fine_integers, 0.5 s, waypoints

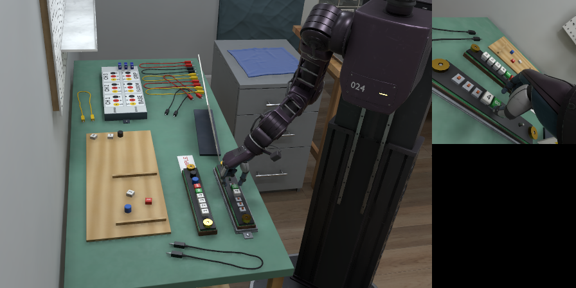R 242 -278 60, 1 0 -100, 69 -72 0, 18, tips 12 18 105, 13 60 105, 5 36 62, -8 34 54, -18 32 49. Base. Camera 1223 226 896, -73 -42 -54, -54 84 7
24217,-27754,6039,29136,11721,100,1772,1237,1809,10457,1289,6049,10486,533,3631,6180,-823,3438,5429,-1799,3248,4927,0,0,0

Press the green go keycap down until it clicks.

25260,-28672,6291,29134,11728,94,1715,1214,1800,10468,1243,6093,10493,531,3658,6186,-823,3339,5553,-1797,3250,5007,3,3,2
